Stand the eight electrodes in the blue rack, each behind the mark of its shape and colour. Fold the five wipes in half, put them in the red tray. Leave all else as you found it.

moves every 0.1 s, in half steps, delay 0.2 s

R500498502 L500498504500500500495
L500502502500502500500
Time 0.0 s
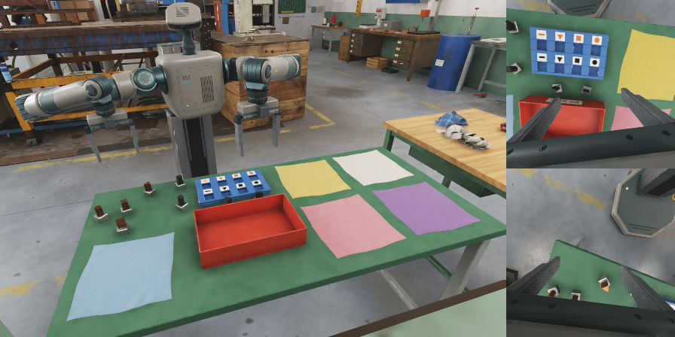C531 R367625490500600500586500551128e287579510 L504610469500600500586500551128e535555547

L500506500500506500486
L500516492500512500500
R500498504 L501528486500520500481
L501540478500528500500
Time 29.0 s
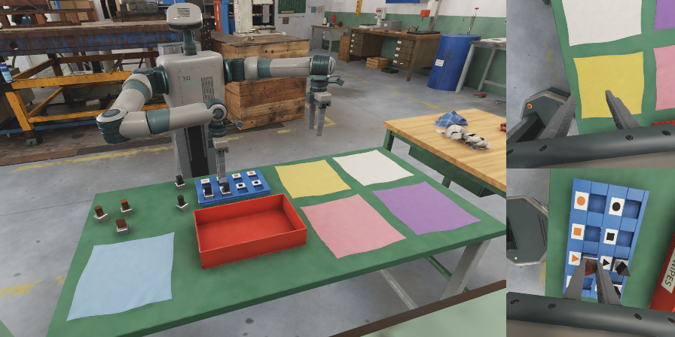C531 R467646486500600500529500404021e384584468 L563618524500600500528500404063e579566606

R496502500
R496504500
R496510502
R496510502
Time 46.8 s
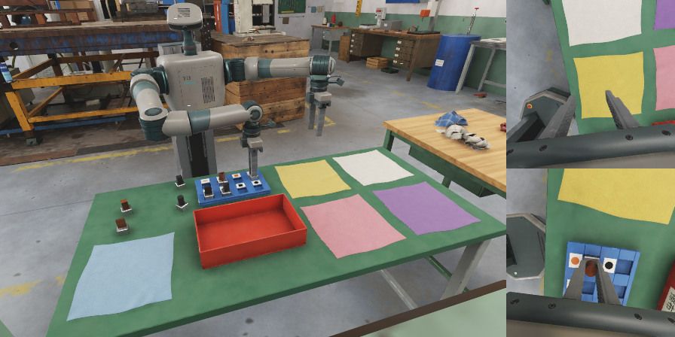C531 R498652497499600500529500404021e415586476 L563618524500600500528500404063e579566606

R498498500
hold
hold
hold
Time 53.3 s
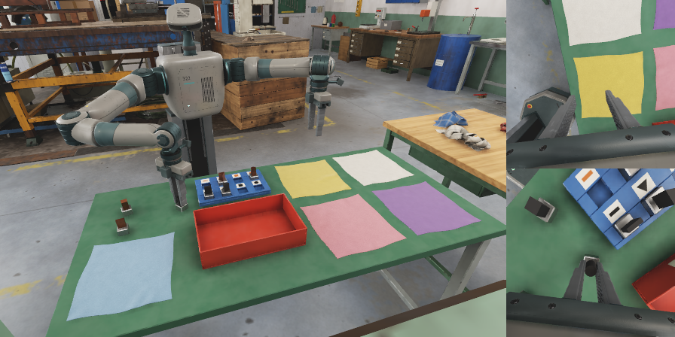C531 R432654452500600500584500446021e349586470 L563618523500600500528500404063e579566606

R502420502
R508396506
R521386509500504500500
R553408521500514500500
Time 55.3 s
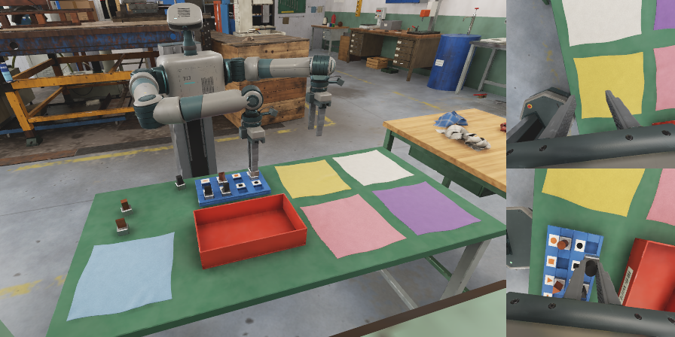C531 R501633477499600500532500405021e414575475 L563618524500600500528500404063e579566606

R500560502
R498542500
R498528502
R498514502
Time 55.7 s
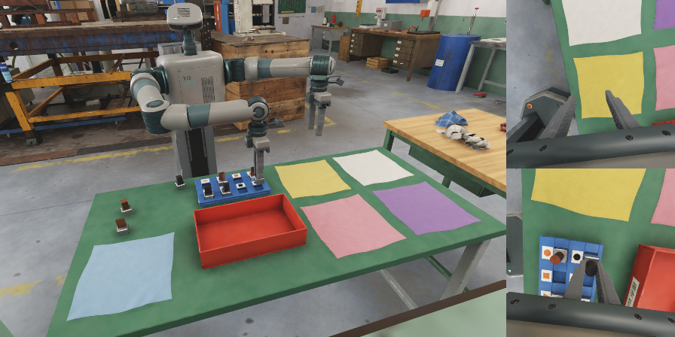C531 R504643478500600500529500404021e418580477 L563618523500600500528500404063e579566606

hold
hold
hold
hold
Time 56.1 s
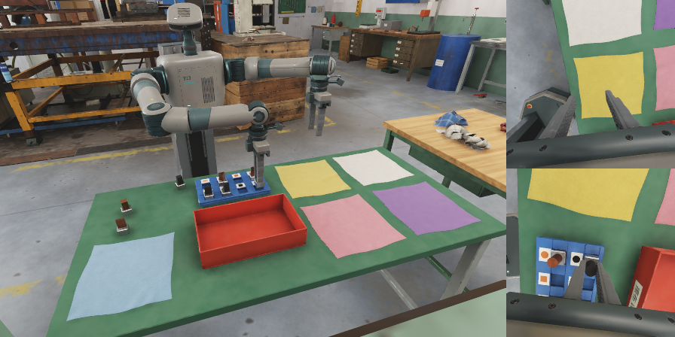C531 R504646478500600500529500404021e418582477 L563618524500600500528500404063e579566606

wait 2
R496498500500498500500
R494500502
R494504502
R494506502500498500500
R496508500
R498510500
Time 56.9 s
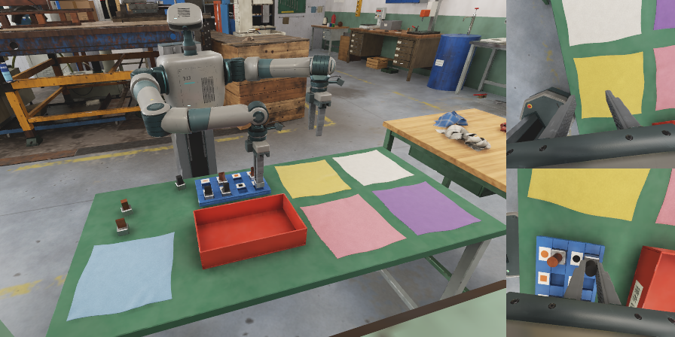C531 R504647478500600500530500405021e418583477 L563618524500600500528500404063e579566606

R498512500
R498514502
R498514502
R498512502
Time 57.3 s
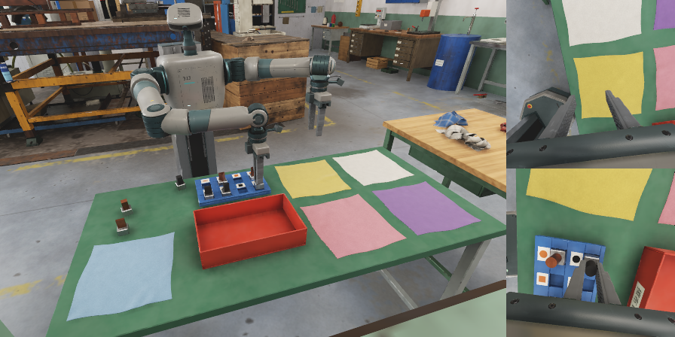C531 R503649478500600500531500405021e418584477 L563618524500600500528500404063e579566606

R498512500
R498512500
R496514500
hold
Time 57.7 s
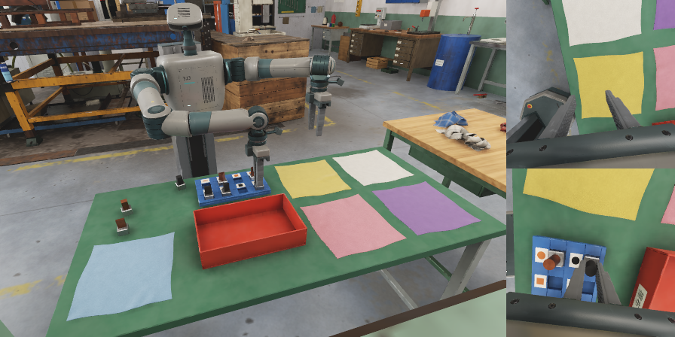C531 R503651478500600500531500405021e418585478 L563618524500600500528500404063e579566606

R498498500
hold
hold
hold
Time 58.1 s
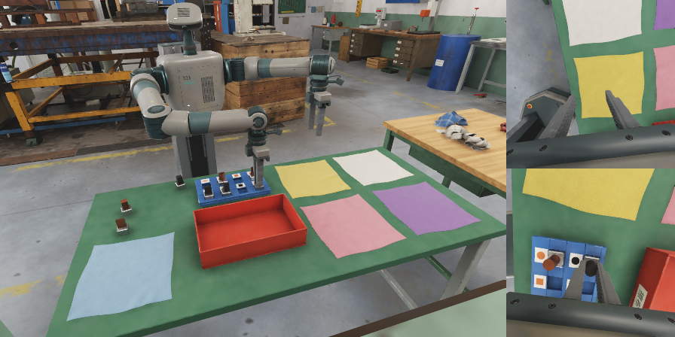C531 R503651478500600500531500405021e418585478 L563618524500600500528500404063e579566606

hold
hold
R496498502500500500523
hold
R496490502
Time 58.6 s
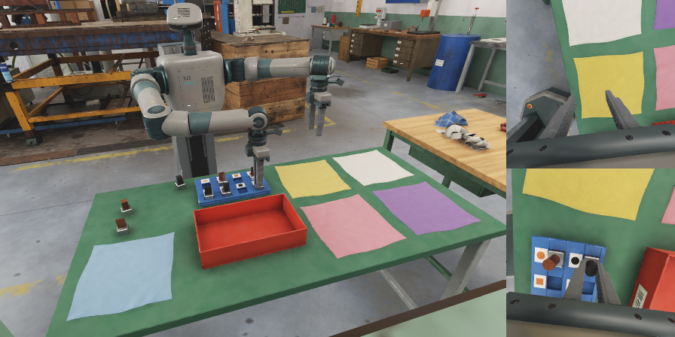C531 R504651478500600500531500405021e418585478 L563618524500600500528500404063e579566606

R496476502
R498456500
R498440500
R498440500
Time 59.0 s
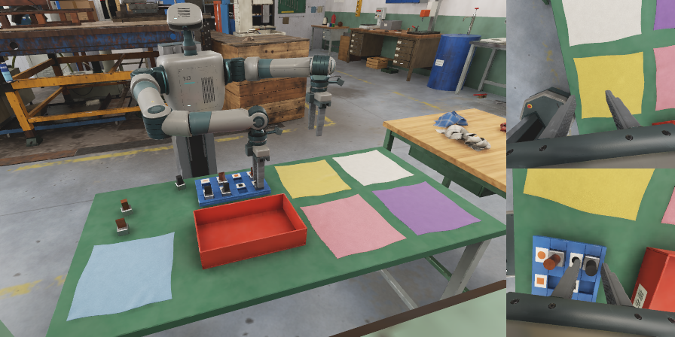C531 R503650478500600500531500405044e418584477 L563618524500600500528500404063e579566606

R498452502
R498470502
hold
hold
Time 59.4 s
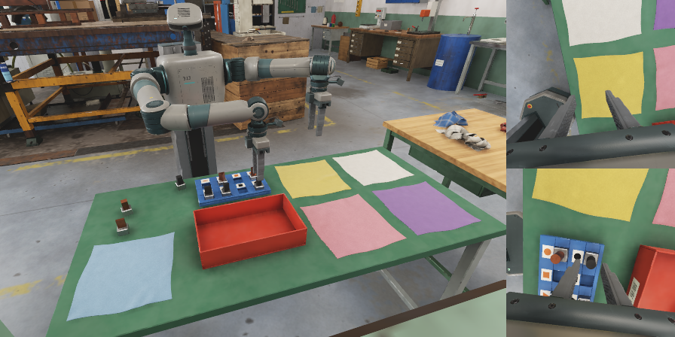C531 R503642478500600500531500405044e418580477 L563618524500600500528500404063e579566606

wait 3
R496498500
hold
hold
R486494501
R474490503500498500500
R452482505500496500500
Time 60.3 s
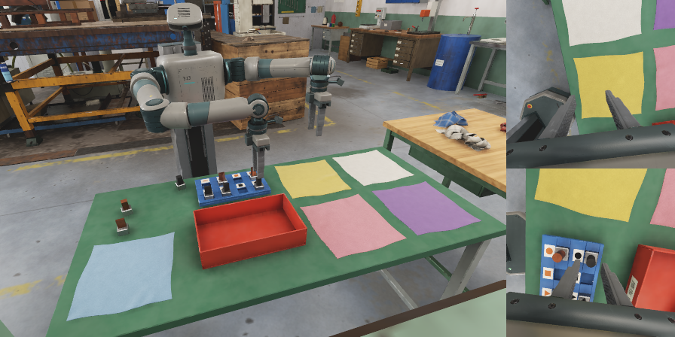C531 R503640478500600500531500405044e418579477 L563618524500600500528500404063e579566606

R432474508500494500504
R408466511500494500500
R393464514500492500500
R381468515502492500500
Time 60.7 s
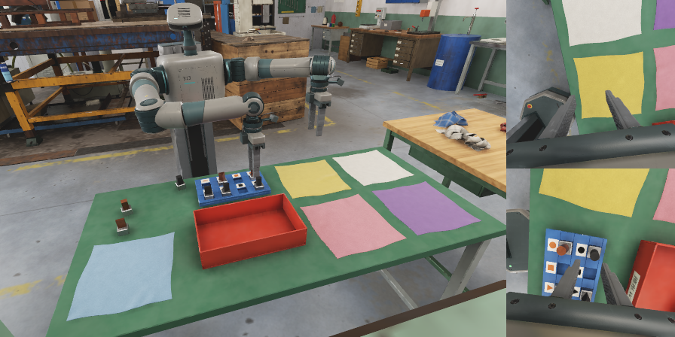C531 R498638479500600500532500405048e413578475 L563618524499600500528500404063e579566606

R377476515502490500500
R373486515502490500500
R373494515500490500500
R371500515500490502500
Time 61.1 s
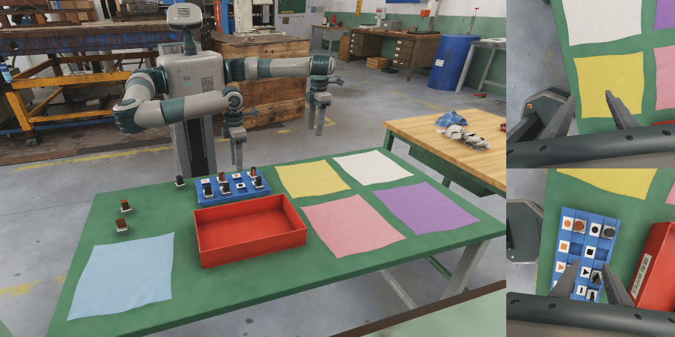C531 R478633481501600500537500407048e392576469 L563618524500600500528500404063e579566606

R373500515500490502500
R373502517502490502500
R373502517502490502500
R373502517502490500500
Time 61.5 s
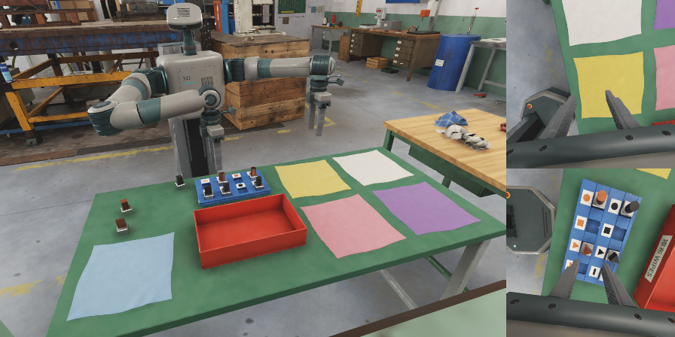C531 R461633483501600499541499409048e378577467 L563618524500600500528500404063e579566606

R373502517502490500500
R373506515500490500500
R379516515500490502500
R403540512
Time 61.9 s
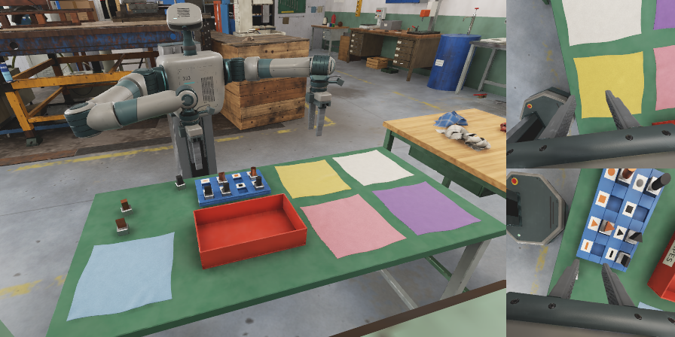C531 R439634485501600500547499412048e353578469 L563618523500600500528500404063e579566606

R432566510
R462580506e459534514
R482580505e480536509
R492570502
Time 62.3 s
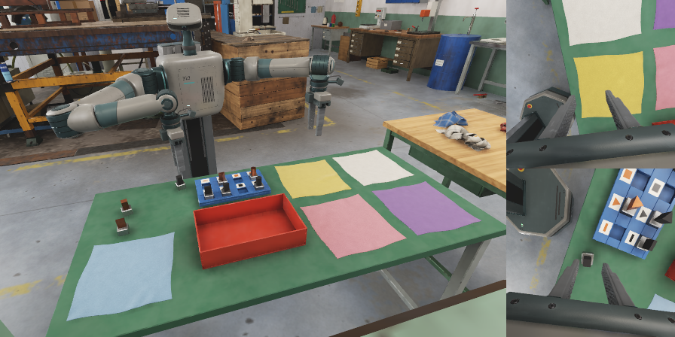C531 R425639486501600499550499414048e341581472 L563618524500600500528500404063e579566606

R496556502
R498540502
R500526502
R500514502
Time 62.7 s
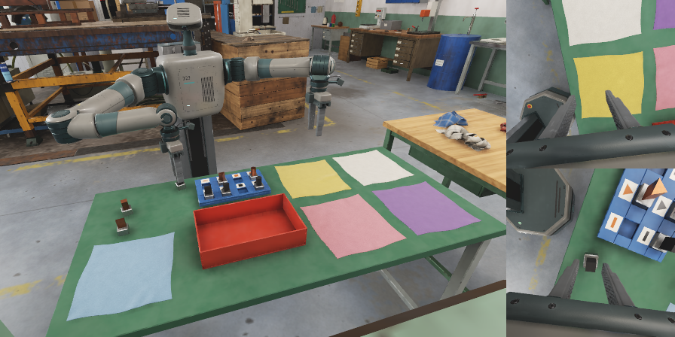C531 R423651487500600500550500414048e338587474 L563618523500600500528500404063e579566606

hold
hold
hold
R498498502500498500460
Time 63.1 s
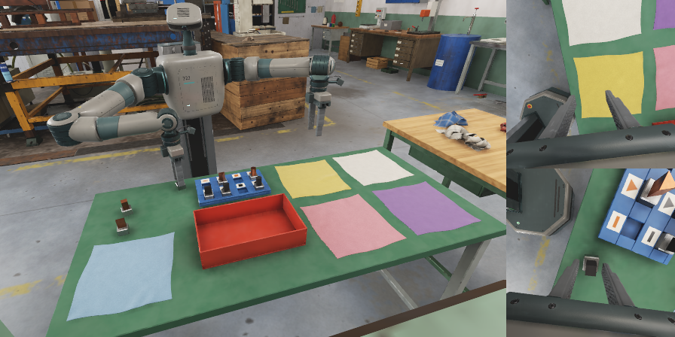C531 R423654487500600500550500414048e338588474 L563618523500600500528500404063e579566606

R498498502500498500460
R500498502500500500469
hold
hold
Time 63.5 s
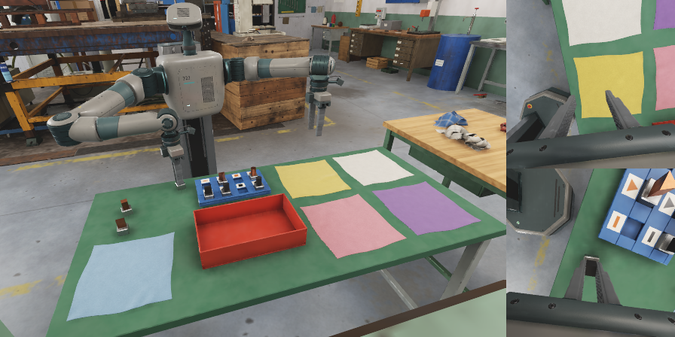C531 R423654487500600500551500414020e338588474 L563618523500600500528500404063e579566606

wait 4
R500498502
hold
hold
R500490502
R500476502
R500452502
R500428502
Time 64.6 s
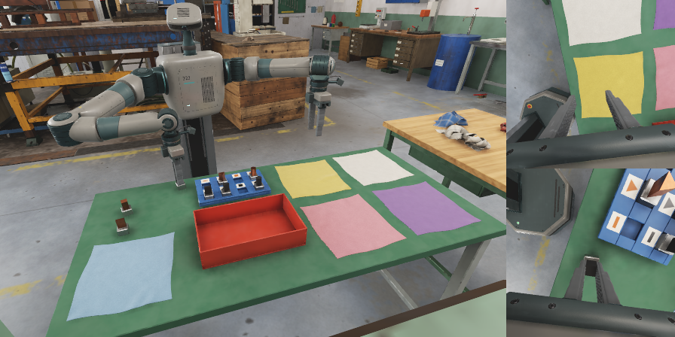C531 R423654487500600500550500414020e339588474 L563618523500600500528500404063e579566606

R502402502
R510392499500502500500
R540406492500504500500
R571432486500508500500e579464475
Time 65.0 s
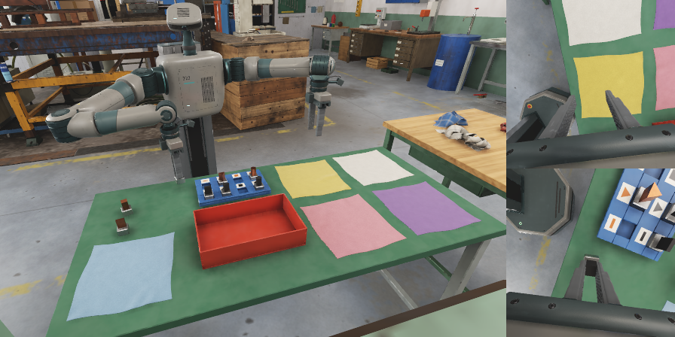C531 R423645487500600500550500414020e339584473 L563618523500600500528500404063e579566606

R601462480500510500500e605478472
R615480477500512500500
R621490475500514500500
R621492475500514500500
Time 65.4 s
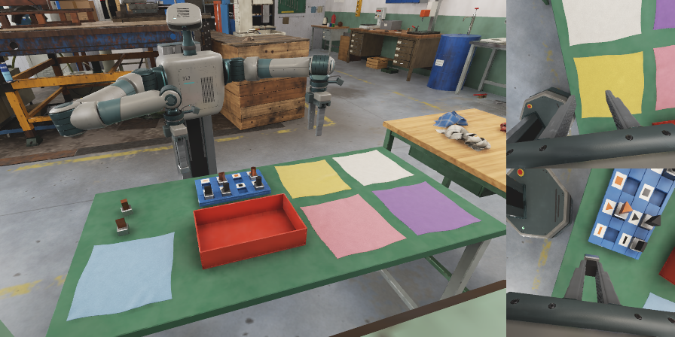C531 R432633485500600500547500412020e349578470 L563618523500600500528500404063e579567606

R621494475498514498500
R621494475498512498500
R621496473498512498500
R621496473498512498500
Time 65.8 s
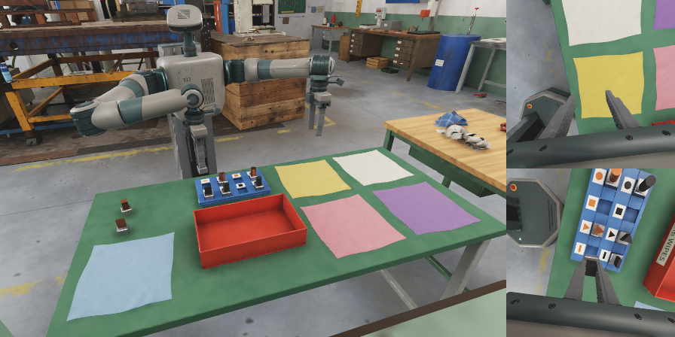C531 R451631481499600501541501409020e368577467 L563618523500600500528500404063e579567606

R621496473498514498500
R619498475498514498500
R607512478498512498500
R591530481498510498500
